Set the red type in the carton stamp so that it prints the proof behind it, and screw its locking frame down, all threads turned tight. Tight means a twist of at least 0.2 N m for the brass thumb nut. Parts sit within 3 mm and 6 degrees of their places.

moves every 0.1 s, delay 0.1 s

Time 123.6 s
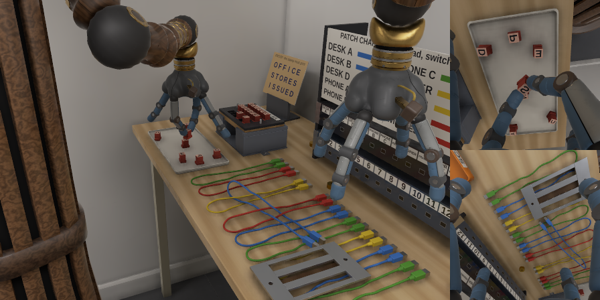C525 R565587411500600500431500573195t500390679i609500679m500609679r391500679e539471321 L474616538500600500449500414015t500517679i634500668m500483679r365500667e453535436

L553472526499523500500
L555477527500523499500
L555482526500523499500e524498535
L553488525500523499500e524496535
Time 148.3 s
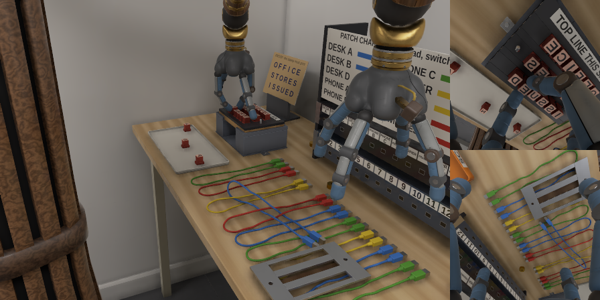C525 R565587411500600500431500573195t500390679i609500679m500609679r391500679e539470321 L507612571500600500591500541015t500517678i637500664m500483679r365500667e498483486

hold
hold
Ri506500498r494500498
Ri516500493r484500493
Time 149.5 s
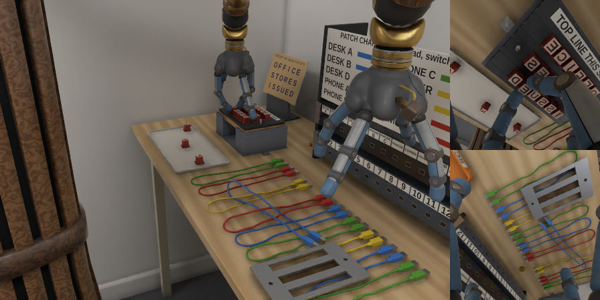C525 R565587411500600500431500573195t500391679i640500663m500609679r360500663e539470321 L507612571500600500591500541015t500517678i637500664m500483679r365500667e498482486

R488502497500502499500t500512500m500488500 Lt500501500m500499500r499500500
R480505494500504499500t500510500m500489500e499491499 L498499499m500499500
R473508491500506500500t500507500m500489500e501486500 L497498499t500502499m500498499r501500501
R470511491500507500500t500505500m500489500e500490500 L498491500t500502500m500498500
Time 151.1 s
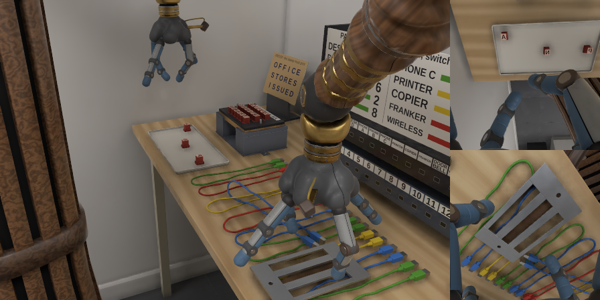C525 R540623402500600500459500591109t500431679i644500659m500559678r356500659e534488320 L457586566500600501590500457022t500521679i646500658m500479679r354500657e498475479

R499508500t500498500m500511501e501507503 L483498499500505500500
R498503501e500505502 L492499499
R499500500
hold
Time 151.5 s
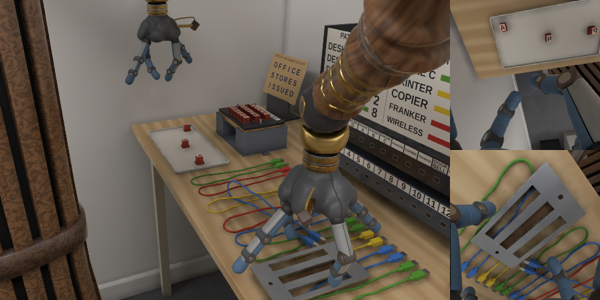C525 R540626402500600500460500592120t500430679i646500657m500569679r354500657e533492320 L451585565501600500586500449022t500521679i646500658m500479679r354500657e498478481

hold
hold
R499509500 L498500501
R499518501499500500500e496520503
R499519501e492523502
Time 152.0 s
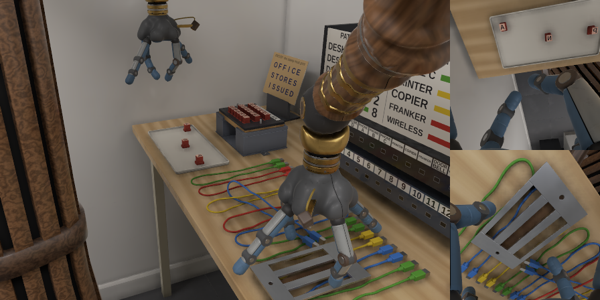C525 R540629402500600500460500592120t500430679i646500658m500570679r354500658e532496321 L451585565500600500586500450022t500521679i646500658m500479679r354500657e498478481

R499514500t500503500m500497500e491517500 Le500503497
R498508500t500508500m500492500e494511500
R498504500t500512500m500488500e497506500
R499501500t500512500m500488500
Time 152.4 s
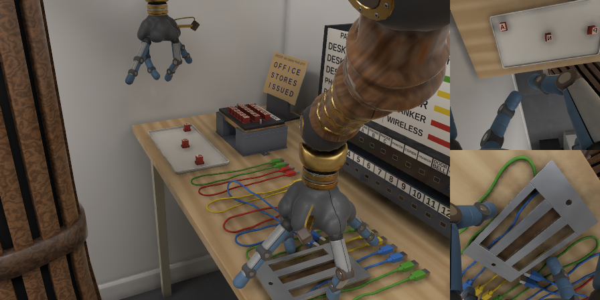C525 R540634402500600499460501592114t500434679i646500658m500567679r354500658e530501321 L451585565500600500586500450022t500521679i646500658m500479679r354500657e498479480

R499500500t500501499i499500501m500496499r501500501
Rt500505498i495500504m500490498r505500504
Rt500509498i493500506m500484497r507500506
Rt500510498i492500506r508500506
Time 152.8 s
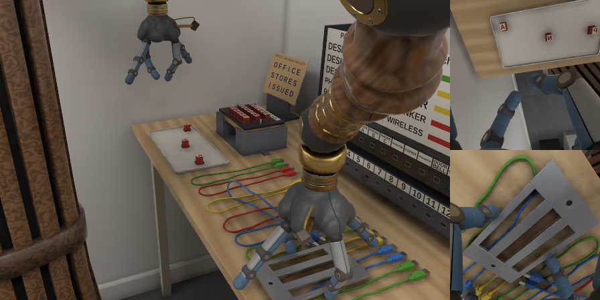C525 R540635402500600499460501592108t500436679i644500659m500564679r356500659e529501321 L451585565500600500586500450022t500521679i646500658m500479679r354500657e498479480

Rt500512498i492500506m500483497r508500506
Ri492500506r508500506
R499498500t500511498i492500505r508500505
R499491500i492500505r508500505
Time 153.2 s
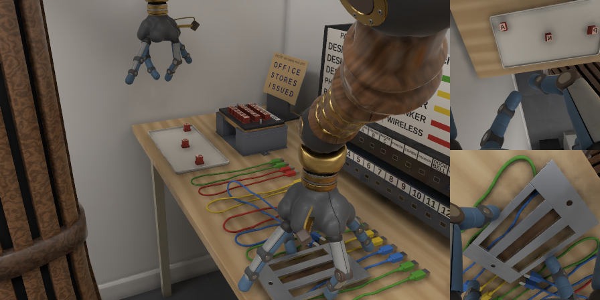C525 R540635402500600499460501592107t500437679i634500667m500564679r366500667e529501321 L451585565500600500586500450022t500521679i646500658m500479679r354500657e498479480

R498482503i492500505r508500505e513482502
R496472516500501500500i492500505r508500505e523480509
R495467530500504500500i491500505r509500505e523490514
R493470544500507500500
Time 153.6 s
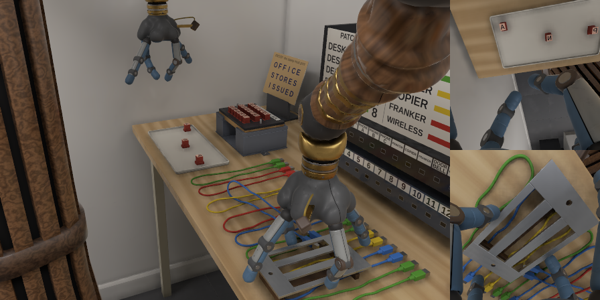C525 R539628405500600500461501592106t500437679i625500673m500563679r376500673e534496322 L451585565500600500586500450022t500521679i646500658m500479679r354500657e498479480

R492476552500510500500
R491482556500513500500i497500501r503500501
R492485556500516499500
R491486557500518500500
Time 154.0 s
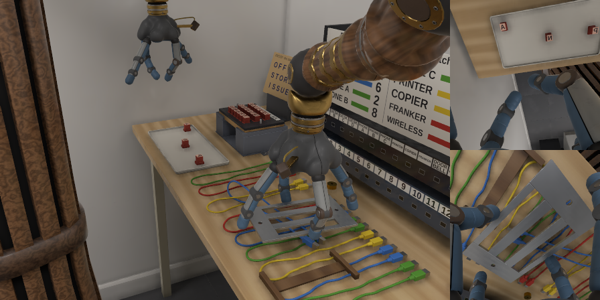C525 R537617426500600499475501597106t500437679i618500676m500563679r382500676e542505332 L451585565500600500586500450022t500521679i646500658m500479679r354500657e498479480

R491487557501519500500
R491488557501519499500
R491489557500519499500
R492490557500518499500e501544553
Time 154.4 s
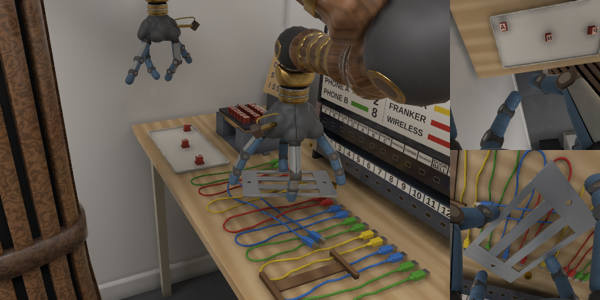C525 R534612451500600499504501600106t500437679i616500677m500563679r384500677e546524350 L451585565500600500586500450022t500521679i646500658m500479679r354500657e498479480

R492491558501518499500
R491491558501519499500
R491491557501519499500
R491492557501518499500
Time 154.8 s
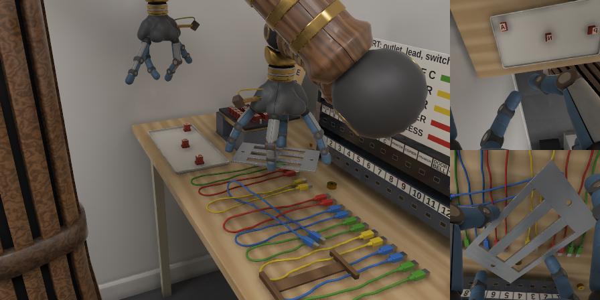C525 R530608477500600499532501595106t500437679i616500677m500563679r384500677e546543375 L451585565500600500586500450022t500521679i646500658m500479679r354500657e498479480

R491493557501518499500
R491493556501518499500
R492494554501518499500e493511556
R493494552501517499500e495505553
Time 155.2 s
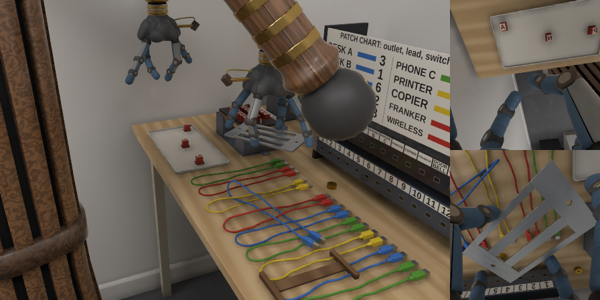C525 R527605502499600499558501582106t500437679i616500677m500563679r384500677e541554401 L451585565500600500586500450022t500521679i646500658m500479679r354500657e498479480

R493495552501516499500e505494552
R493495554502517498500e521476553
R493494557502518498500e518474555
R493494559502517499500e503481556
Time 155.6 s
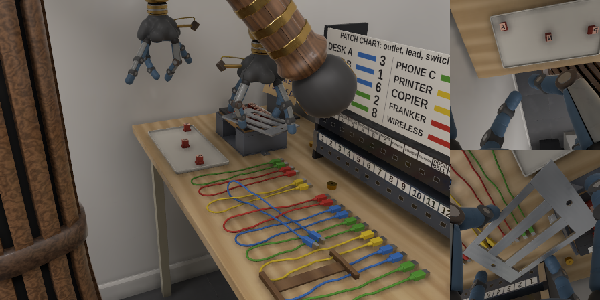C525 R524603528500600498580501561106t500437679i616500677m500563679r384500677e545548432 L451585565500600500586500450022t500521679i646500658m500479679r354500657e498478479

R492495560502514499500e494486555
R493496559502511499500e492484553
R493498557502508499500e490482551
R494500550502505499500e490482544
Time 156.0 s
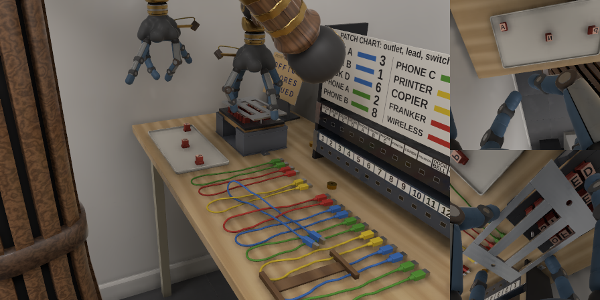C525 R520603550500600497590501544106t500437679i616500677m500563679r384500677e542544450 L451585565500600500586500450022t500521679i646500658m500479679r354500657e498478479

R495504540e491485534
R498507525 L499499499
R501509510
R502505502
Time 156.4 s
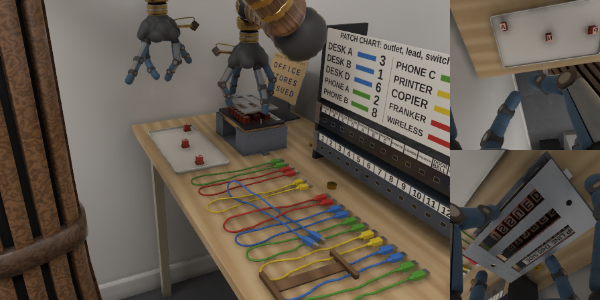C525 R518606567500600497592501540106t500437679i616500677m500563679r384500677e537538466 L451585566500600500586500450022t500521679i646500658m500479679r354500657e498478479

R501501499
hold
R500499500501500500500
hold
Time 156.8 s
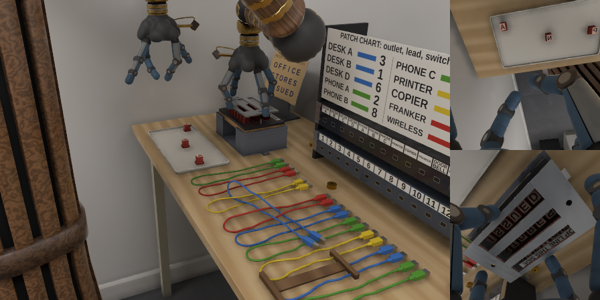C525 R518607567500600499592500540106t500437679i616500677m500563679r384500677e537538466 L451585565500600500586500450022t500521679i646500658m500479679r354500657e498478479

hold
hold
hold
hold
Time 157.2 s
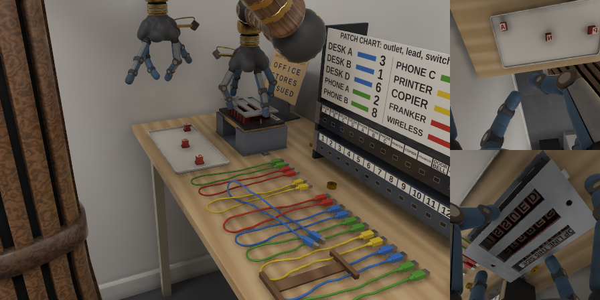C525 R519607568500600499592500540106t500437679i616500677m500563679r384500677e537539465 L451585565500600500586500450022t500521679i646500658m500479679r354500657e498478479

R500498499
hold
hold
R499499499
R499502499
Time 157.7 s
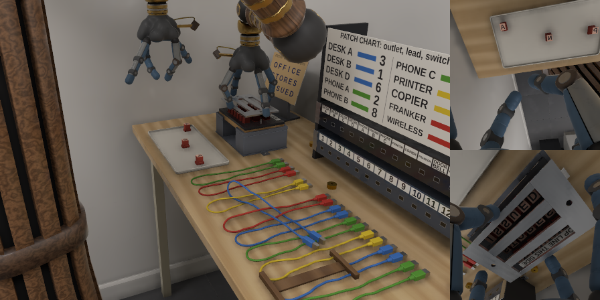C525 R519607568500600499592500540106t500437679i616500677m500563679r384500677e537539465 L451585565500600500586500450022t500521679i646500658m500479679r354500657e498478479

R499505499500499500500
R499506499
R499505499
hold
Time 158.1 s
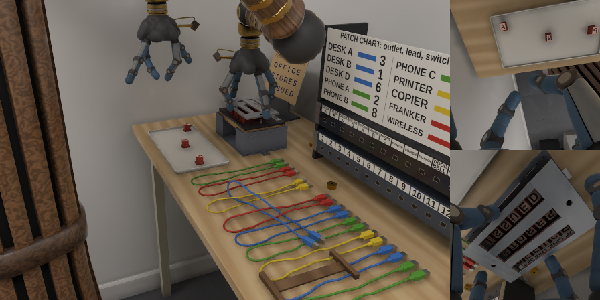C525 R519609567500600499591500541106t500437679i616500677m500563679r384500677e536539465 L451585565500600500586500450022t500521679i646500658m500479679r354500657e498478479

hold
hold
R499500500
R499501500500500499500
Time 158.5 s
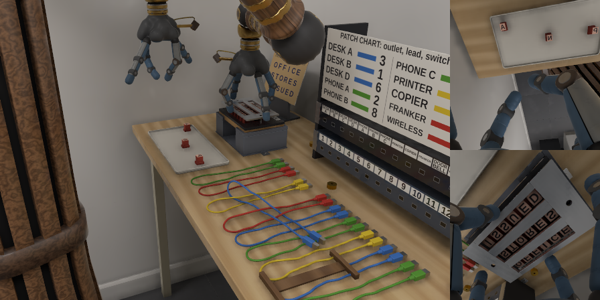C525 R519610567500600499591500541106t500437679i616500677m500563679r384500677e536540465 L451585565500600500586500450022t500521679i646500658m500479679r354500657e498478479

R499503500
R499504500
R499504499
R499504499
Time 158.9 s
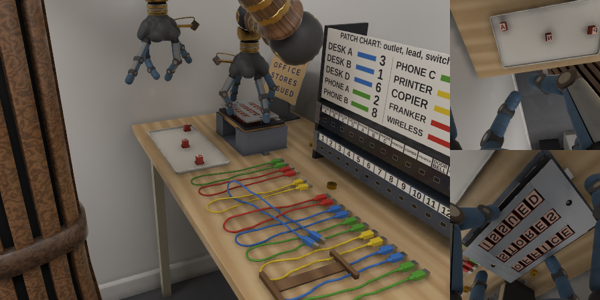C525 R519612568501600499591500541106t500437679i616500677m500563679r384500677e536540465 L451585565500600500586500450022t500521679i646500658m500479679r354500657e498478479

R499504499
R499503500
R499502500
R499501499
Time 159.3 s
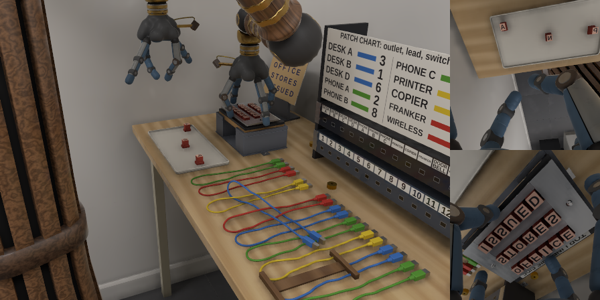C525 R519614568501600499591499541106t500437679i616500677m500563678r384500677e535541465 L451585565500600500586500450022t500521679i646500658m500479679r354500657e498478479

R499501499
Rt500505500i501500499m499490499r499500499
Rt500504500i504500498m500490498r496500498
Rm500489498
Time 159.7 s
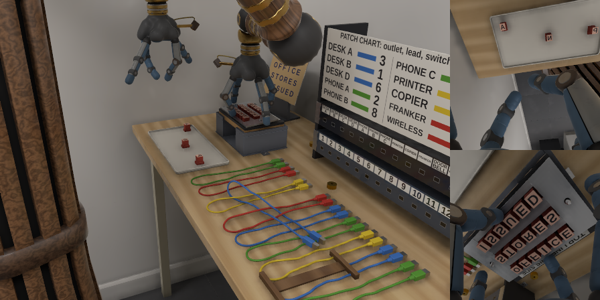C525 R519614568500600499591500541097t500444677i618500676m500560678r383500676e535540465 L451585565500600500586500450022t500521679i646500658m500479679r354500657e498478479

R499499500500500500500t500507499m500485497
Ri499500500m500484497r501500500
Rt500509499i498500501m500484497r502500501
hold
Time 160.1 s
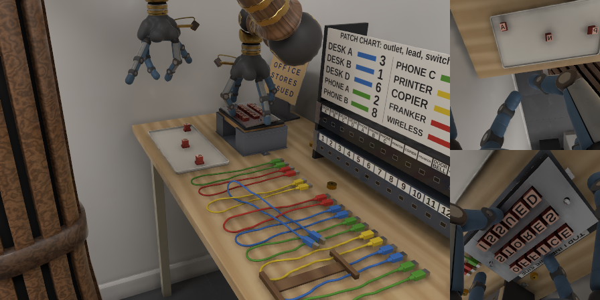C525 R519614568499600499591501541096t500443678i619500675m500559678r381500675e535540465 L451585565500600500586500450022t500521679i646500658m500479679r354500657e498478479

R499499499500500500500i498500501r502500501
hold
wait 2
R499499499500500500500i498500501r501500501
hold
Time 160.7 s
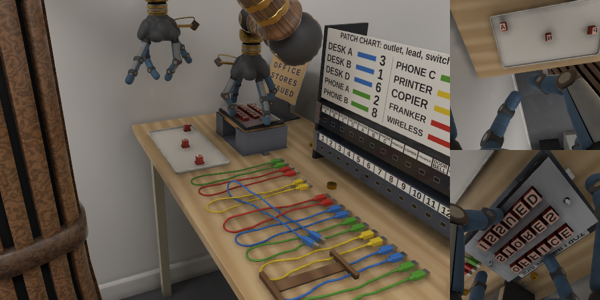C525 R519614568499600499591502541096t500444679i617500676m500559678r383500676e535540465 L451585565500600500586500450022t500521679i646500658m500479679r354500657e498478479

hold
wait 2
Rt500505499m500491499
Rt500501500m500499500
Rt500499500m500501500
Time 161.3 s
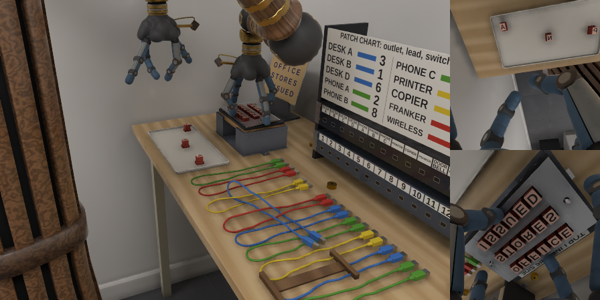C525 R519614568498600499591502541097t500444679i615500677m500560679r384500677e535540465 L451585565500600500586500450022t500521679i646500658m500479679r354500657e498478479

Rt500498500m500501500
Rt500497500m500502500
Rt500496500m500503500
Rt500491500i511500494m500508500r489500494
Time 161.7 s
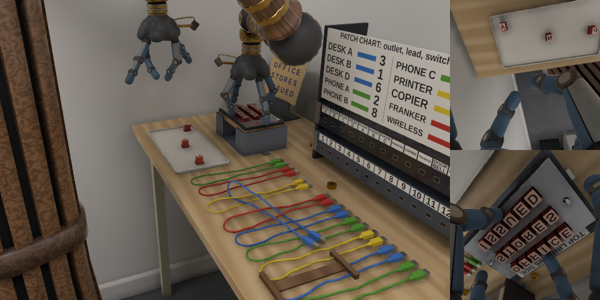C525 R519614568498600499591502541100t500441679i615500677m500561679r384500677e535540465 L451585565500600500586500450022t500521679i646500658m500479679r354500657e498478479

Rt500490500i517500491r483500491
Ri517500490r478500486
Ri515500490r484500489
Ri513500491r488500490
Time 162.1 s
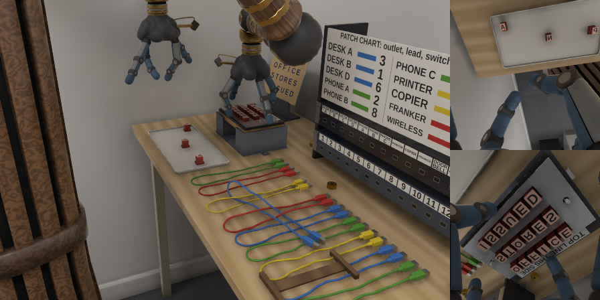C525 R519614568499600499591502541117t500431679i632500668m500568679r365500666e535540465 L451585565500600500586500450022t500521679i646500658m500479679r354500657e498478479

Ri510500493m500501500r493500494
Ri506500495r495500496
hold
R499500499500500499500i502500498
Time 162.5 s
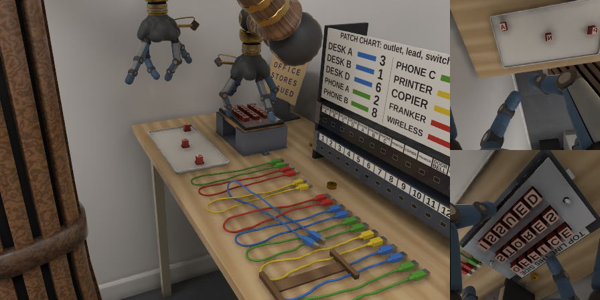C525 R519614568499600499591502541118t500431679i644500660m500569679r354500658e535540465 L451585565500600500586500450022t500521679i646500658m500479679r354500657e498478479

R498502499501500498500i504500496
R497501499
R498496499
R499489499
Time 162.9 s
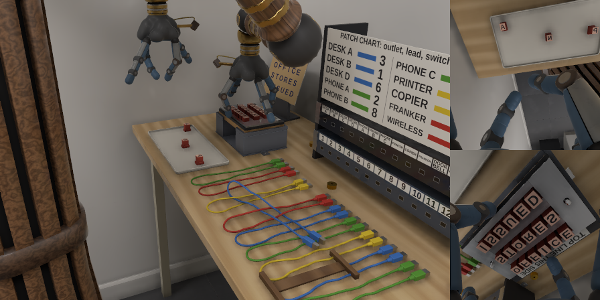C525 R519614568500600500591500541119t500431679i643500660m500569679r354500658e535541465 L451585565500600500586500450022t500521679i646500658m500479679r354500657e498478479

R499484499
R499483499
R499484499
R499487500500500499500
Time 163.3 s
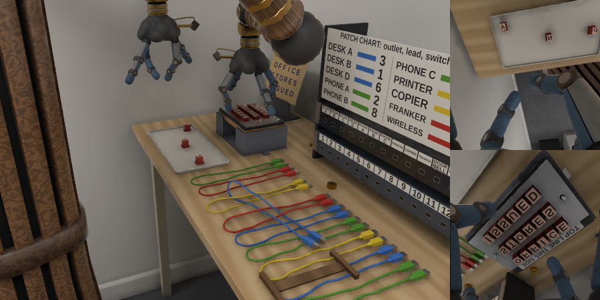C525 R519608567500600500591500541119t500431679i643500660m500569679r354500658e536540465 L451585565500600500586500450022t500521679i646500658m500479679r354500657e498478479

hold
R499498499500500500500
hold
hold
